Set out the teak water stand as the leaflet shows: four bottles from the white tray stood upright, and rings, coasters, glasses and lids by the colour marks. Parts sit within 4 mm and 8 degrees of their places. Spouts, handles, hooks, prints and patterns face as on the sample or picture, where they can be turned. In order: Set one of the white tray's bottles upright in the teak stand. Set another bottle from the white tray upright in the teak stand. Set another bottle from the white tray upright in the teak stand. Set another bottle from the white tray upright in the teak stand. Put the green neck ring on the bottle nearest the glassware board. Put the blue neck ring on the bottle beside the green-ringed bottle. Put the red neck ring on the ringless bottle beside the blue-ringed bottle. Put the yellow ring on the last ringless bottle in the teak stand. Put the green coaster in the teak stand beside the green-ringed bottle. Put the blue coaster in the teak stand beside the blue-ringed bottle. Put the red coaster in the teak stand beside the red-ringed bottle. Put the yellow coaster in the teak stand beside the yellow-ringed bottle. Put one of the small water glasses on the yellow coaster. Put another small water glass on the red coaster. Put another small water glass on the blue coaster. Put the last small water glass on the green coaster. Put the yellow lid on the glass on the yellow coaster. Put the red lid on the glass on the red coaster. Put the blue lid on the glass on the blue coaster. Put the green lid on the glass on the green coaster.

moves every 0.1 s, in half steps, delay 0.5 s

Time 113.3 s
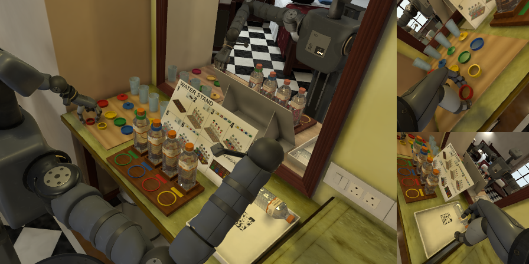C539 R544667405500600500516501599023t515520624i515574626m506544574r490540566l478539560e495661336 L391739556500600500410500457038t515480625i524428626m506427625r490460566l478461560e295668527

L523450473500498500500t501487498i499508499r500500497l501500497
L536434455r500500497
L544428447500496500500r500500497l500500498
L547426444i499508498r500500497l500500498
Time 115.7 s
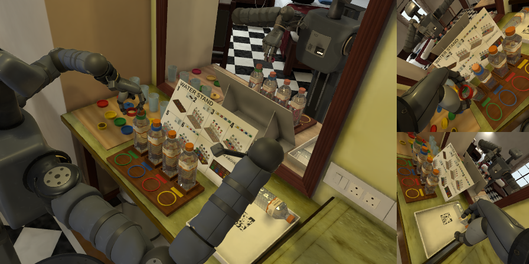C539 R544667405500600499516501599023t515520624i515574626m506544574r490540566l478539560e495661336 L452681499499600501414500448034t515478624i524429626m507429625r490457556l478458551e376660543

L574514467500498498500
L555510476500498498500
L532506485
L516504494
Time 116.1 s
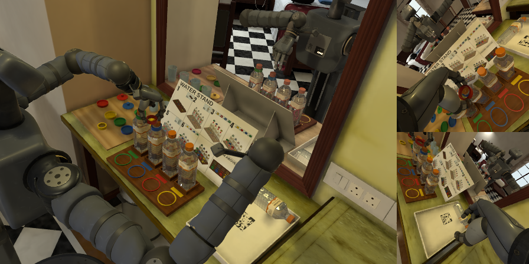C539 R544667405500600499516501599023t515520624i515574626m506544574r490540566l478539560e495661336 L472682489499600501416500446034t515478624i524430626m507429625r490457556l478458551e395654533

hold
hold
hold
hold
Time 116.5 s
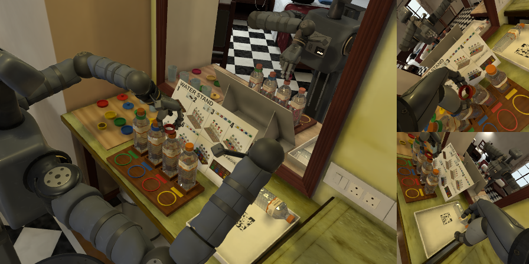C539 R544667405500600499516501599023t515520624i515574626m506544574r490540566l478539560e495661336 L487684482499600501417500445034t515478624i524430626m507429625r490457556l478458551e407652523

L502510500
L501522502
L501532502
L500534502
L500530500
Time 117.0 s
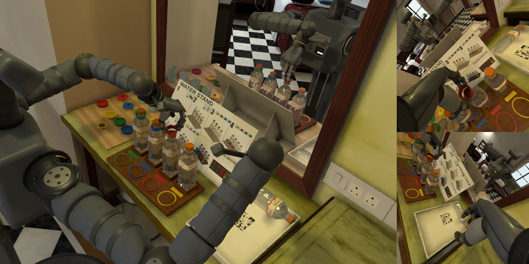C539 R544667405500600500516501599023t515520624i515574626m506544574r490540566l478539560e495661336 L488685482500600500417500445034t515478624i524430626m507429625r490457556l478458551e408652521

L500524500t501491499i499506499m500503500
L500516500t500497500i500502500m500501500
L500508502t500501500i500499500m500499500
Lt500502500i500498500m500498500
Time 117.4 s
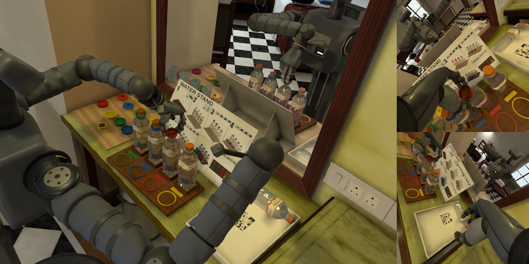C539 R544667405500600500516501599023t515520624i515574626m506544574r490540566l478539560e495661336 L489689482500600500417500445034t515478624i524430626m507429625r490457556l478458551e408655522

L498502500t500503500i500497500m500497500
Lt500504500i500496500m500496500
Li500494500m500496500r500502504l500502504
Li499496500m500497500l500501503
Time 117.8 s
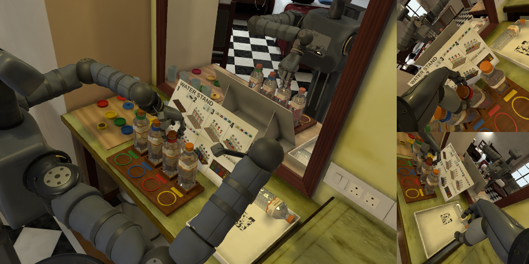C539 R544667405500600500516501599023t515520624i515574626m506544574r490540566l478539560e495661336 L489694482500600500417500445035t515479624i524429626m507429625r490457556l478458551e408658522

Lm500498500r500502507l501502506
L500498500
L500484500r500500504l500500503
L497468503r500500502l500500502
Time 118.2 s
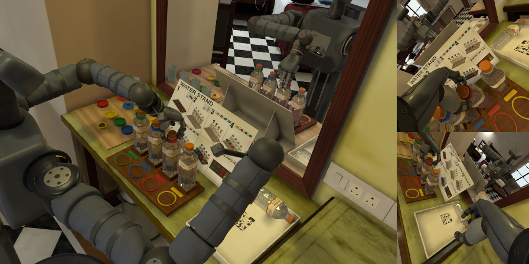C539 R544667405500600499516501599023t515520624i515574626m506544574r490540566l478539560e495661336 L489695482500600500417500445041t515482624i525426626m507426625r490457556l478458551e408658522

L480456516r500500502l500500502e482472514
L459454533m500499500r500500502l501501502
L438464551500502500500
L423478563500504502500
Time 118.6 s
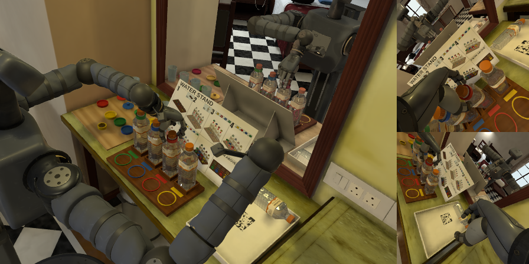C539 R544667405500600499516501599023t515520624i515574626m506544574r490540566l478539560e495661336 L489695482500600500417500445047t515484624i524422626m507422625r490459562l479460556e408658522

L417486568500504502500
L415488568t500501500i500499500e408504556
L415490568500504500500e401504550
L415492568e399508543
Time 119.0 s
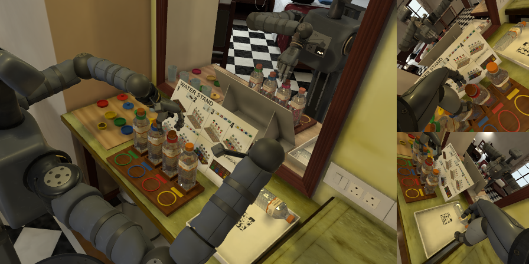C539 R544667405500600500516500599023t515520624i515574626m506544574r490540566l478539560e495661336 L485686485500600501417500445047t515484624i524422626m507422625r490459565l478461559e404653525

L415496568500504502500e396512536
L417498568t500501500
L417504568500504502500
L418512566500504500500
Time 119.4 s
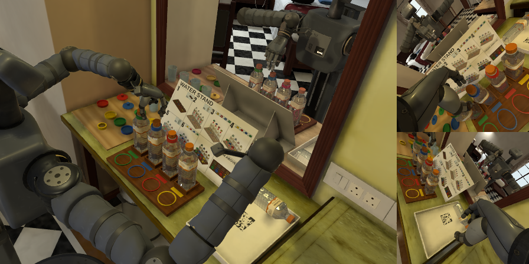C539 R544667405500600499516501599023t515520624i515574626m506544574r490540566l478539560e495661336 L467683499500600500415500447047t515484624i524422626m507421625r490459566l479461559e387654538

L421528563
L425542562500504500500
L430558557
L436568550500504502500m500499500
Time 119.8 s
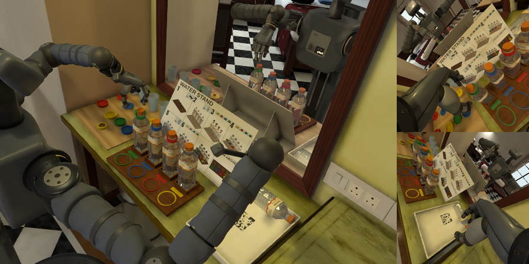C539 R544667405500600500516501599023t515520624i515574626m506544574r490540566l478539560e495661336 L449682514500600500414500449049t515485624i524421626m507421625r490459566l479461559e364657546

L446578544
L451586539500502500500
L454590538500504500500
L454590536
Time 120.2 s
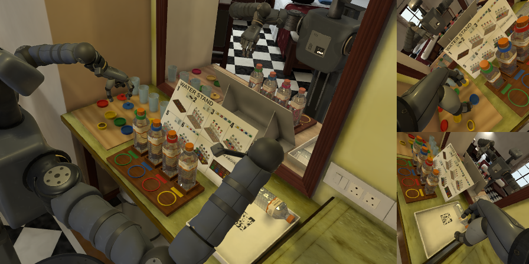C539 R544667405500600500516500599023t515520624i515574626m506544574r490540566l478539560e495661336 L432687528500600500412500452049t515486624i524421626m507421625r490459566l479461559e340663547

L456590537500502500500
L456588535500502500500
L464574530500502500500
L472554522500502498500
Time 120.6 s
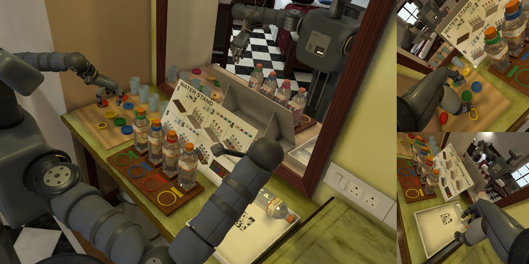C539 R544667405500600500516501599023t515520624i515574626m506544574r490540566l478539560e495661336 L420704538500600500411500454050t515486624i524421626m507421625r490459566l479461559e320669542

L485532513
L492516506
hold
hold
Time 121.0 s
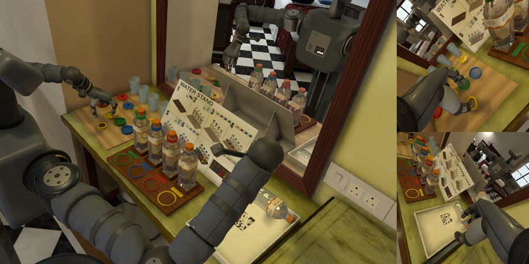C539 R544667405500600500516501599023t515520624i515574626m506544574r490540566l478539560e495661336 L410723546499600500410499456050t515486624i524421626m507421625r490459566l479461559e308672536

hold
L500514500
L500530500
L500536500
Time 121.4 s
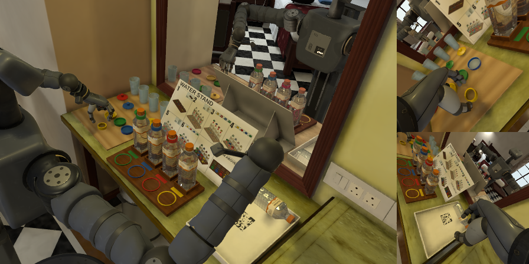C539 R544667405500600500516501599023t515520624i515574626m506544574r490540566l478539560e495661336 L406731549500600500410500457050t515486624i524421626m507421625r490459566l479461559e304672534

L500532500t500496500i500505500m500504500
L498520500t500495500i500506500m500510500e503496503
L498510500t500495500i500506500m500505500e501494502
Lt500496500i500506500m500505500
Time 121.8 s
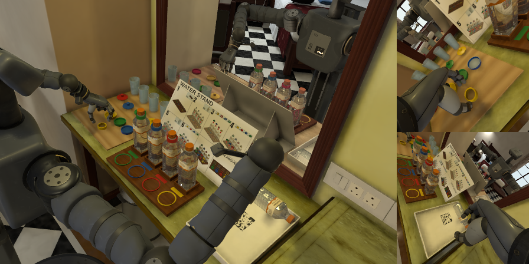C539 R544667405500600500516501599023t515520624i515574626m506544574r490540566l478539560e495661336 L406732549500600500410500457050t515486624i524421626m507421625r490459566l479461559e304672534

L500500500t500496500m500503500
Lt500496500
Lt500497499i500503499m500501499
L500498500t501492499i499505499m499502499r500500498l500500499
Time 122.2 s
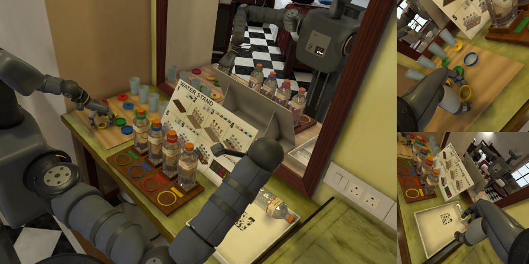C539 R544667405500600499516501599023t515520624i515574626m506544574r490540566l478539560e495661336 L406739549500600500410500457043t515483624i524425626m507424625r490459566l479461559e305674534

L503486495t501487497i499507498m499505498r500500497l500500497
L508470483l501500497
L518450461t501487497i499508498m500506498r500500497
L529434441m500506499r500500497l501499498
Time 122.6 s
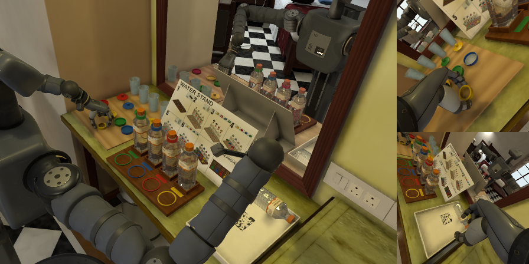C539 R544667405500600500516501599023t515520624i515574626m506544574r490540566l478539560e495661336 L406739549500600500410500456036t515480625i524429626m507429626r490459566l479461559e305673535

L535426432l500500498
L536426429r500500497l500500498
L536426429t501487498l500500498
L536426429
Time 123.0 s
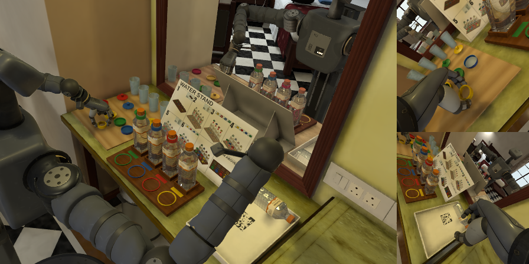C539 R544667405500600499516501599023t515520624i515574626m506544574r490540566l478539560e495661336 L407735547500600500410500456034t515479624i524429625m506430625r490459563l479461557e305673535

L540428428r500499497l500499498
L547432427
L553436428500502502500e610476529
L556438429
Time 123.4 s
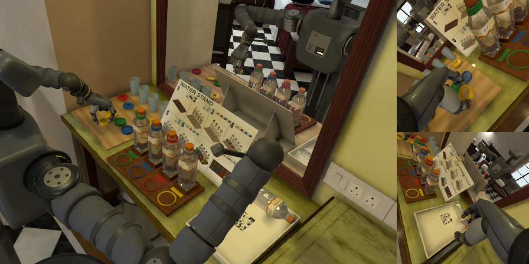C539 R544667405500600499516501599023t515520624i515574626m506544574r490540566l478539560e495661336 L414719532500600500410500456034t515479624i524430625m506430625r490460560l479461554e312673538

L562444431r499499499l500499499
L566448432
L572452433
L576456434
